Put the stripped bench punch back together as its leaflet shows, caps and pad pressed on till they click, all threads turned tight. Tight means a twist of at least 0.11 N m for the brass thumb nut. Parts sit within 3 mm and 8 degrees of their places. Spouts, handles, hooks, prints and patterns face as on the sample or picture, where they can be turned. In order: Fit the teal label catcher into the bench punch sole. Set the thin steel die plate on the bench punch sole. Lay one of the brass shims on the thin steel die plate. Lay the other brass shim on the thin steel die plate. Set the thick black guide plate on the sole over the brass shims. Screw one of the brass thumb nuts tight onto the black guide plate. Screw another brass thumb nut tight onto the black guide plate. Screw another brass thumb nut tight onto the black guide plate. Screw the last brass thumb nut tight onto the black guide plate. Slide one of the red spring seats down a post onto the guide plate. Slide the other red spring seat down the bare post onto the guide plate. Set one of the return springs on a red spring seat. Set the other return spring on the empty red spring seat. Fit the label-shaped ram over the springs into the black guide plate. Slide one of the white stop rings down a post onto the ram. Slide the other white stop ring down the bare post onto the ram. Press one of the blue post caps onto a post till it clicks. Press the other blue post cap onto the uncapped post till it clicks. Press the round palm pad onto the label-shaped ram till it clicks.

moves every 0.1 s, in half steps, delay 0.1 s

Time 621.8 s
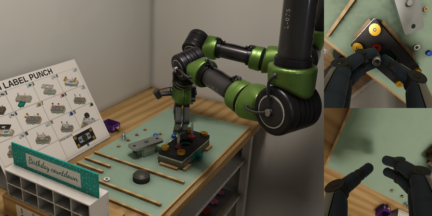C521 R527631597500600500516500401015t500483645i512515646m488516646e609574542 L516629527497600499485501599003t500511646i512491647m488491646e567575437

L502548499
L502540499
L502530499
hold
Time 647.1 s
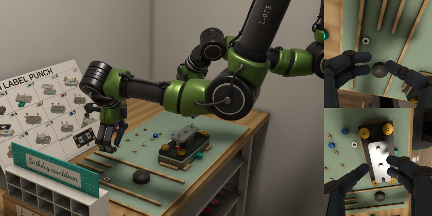C521 R526620544501600499580498440028t500477646i512522647m488522647e625575537 L468634501500600499545501590019t500519629i512482630m488482631e540572452

R563524635503540501500t500509497i500493498m500493498 L497512490500580500500
R565524634503540501500t500518492i500485495m500485495 L497514490499580498500
R563526630503540501500t500502500i500499500m500499500 L497514490498580501500
R556522618503536501500t500492503i500504502m500504502 L495514489502576511500
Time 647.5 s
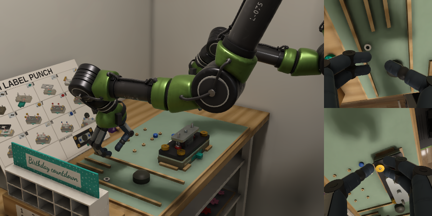C521 R536624567500600499564499423008t500489642i512514644m488514644e631575534 L468637499500600500580500559019t500519629i512482630m488482631e533569455

R547522600503530501500t500489505i500507503 L498514489504572521500
R533524566503520501500 L500514488505572527500
R519528535t500498501 L500514488503574528500
R510522513502504499500 L499514487499578526500
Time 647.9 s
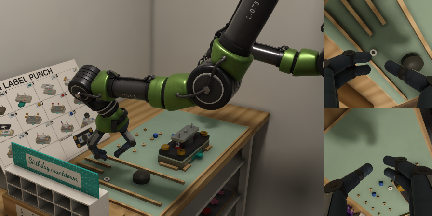C521 R544628584500600499549499413018t500482645i512517646m488517646e631575532 L467640498491600503598508519019t500519629i512482630m488482631e532569457

L498514489496584521500
L497514490492588514500
L494514490488590507500
L495516491483588499500
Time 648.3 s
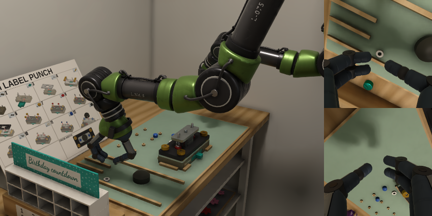C521 R545631586500600500547500412019t500481645i512518646m488517646e630575532 L466642496480598509594521472019t500519629i512482630m488482631e536570456

L495516491480582491500
L497520495480558482500
L498524497481530476500
L499520498487510482500
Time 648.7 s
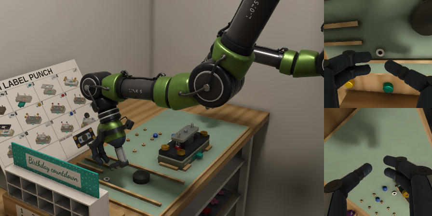C521 R545631586500600500547500412019t500481645i512518646m488517646e630575532 L465645494488599507570513430019t500519629i512482630m488482631e532568461

hold
hold
hold
hold
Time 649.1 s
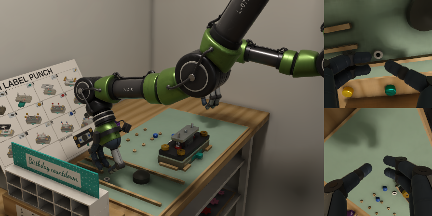C521 R545631586500600500547500412019t500481645i512518646m488517646e631575532 L464648494497600502568504427019t500519629i512482630m488482631e526565464

hold
L499510498498498497500
L497522499498498492500
L496532498
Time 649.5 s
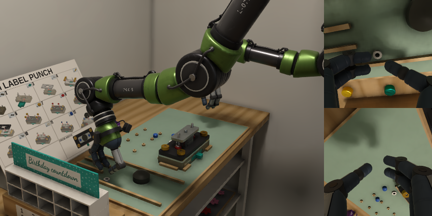C521 R545631586500600500547500412019t500481645i512518646m488517646e631575532 L465649494497600502568503427019t500519629i512482630m488482631e525564465

L499534498
L501530497499500498500
L503524498
hold
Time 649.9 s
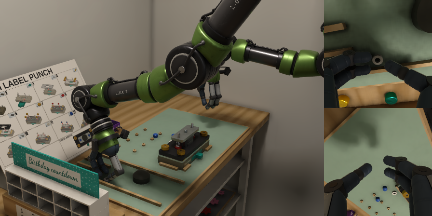C521 R545631586500600500547500412019t500481645i512518646m488517646e631575532 L464654494500600500569500427019t500519629i512482630m488482631e520561467

hold
L503504498
Lt500496501i500503501m500504500
Li500504501m500505500
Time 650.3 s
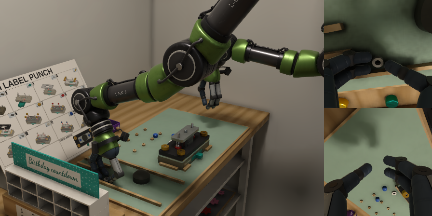C521 R545631586500600500547500412019t500481645i512518646m488517646e631575532 L464656494500600501569500427019t500519629i512482630m488482631e518560468

Lt500495500m500505500
Lt500495500i500504500m500505500
Lt500495500i500505500m500505500
Lt500495500m500505500
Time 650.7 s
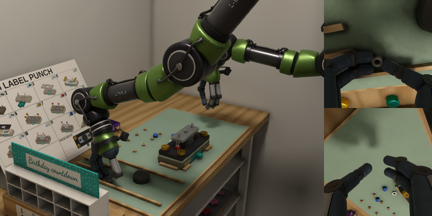C521 R545631586500600500547500412019t500481645i512518646m488517646e630575532 L464656494500600501569501427010t500513630i512484631m488487631e518560468

Lt500499500i500505500m500501500
Lt500499499i500501499m500500499
Lt500497498i500502498m500501499
Lt500496498i500503498m500502499
